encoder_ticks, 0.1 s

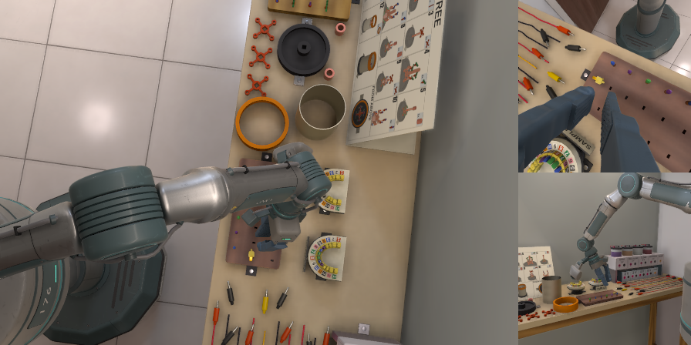R joints -24 65 75 -19 62 25, 582 166 76, -21 -40 -89, -23 91 -35, 15. Torso joints 380. Base. Camera 559 135 1301, 0 13 -99, 99 13 1
1778,2787,2905,1835,2756,2331,15,380,0,0,2048

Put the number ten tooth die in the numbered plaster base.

1765,2800,2900,1793,2788,2270,15,380,0,0,2048
